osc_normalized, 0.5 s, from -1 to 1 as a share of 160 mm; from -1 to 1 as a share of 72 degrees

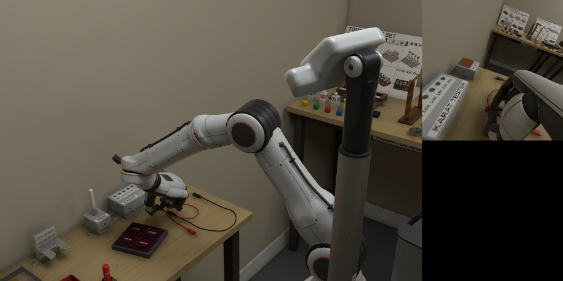R 698 53 31, 28 2 -96, 3 -100 -1, 0, tips 25 52 155, 26 78 157, 9 65 88, -15 62 79, -32 60 72. Camera -497 836 1006, 68 -57 -46, -66 -75 -3

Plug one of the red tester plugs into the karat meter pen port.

[-0.009, 0.002, 0.018, 0.023, -0.119, 0.002, 0.99, 0.004, 0.004, -0.005, 0.006, -0.005, -0.005, 0.000, 0.000, 0.000, 0.003, -0.003, 0.004, 0.000, 0.000, 0.000]
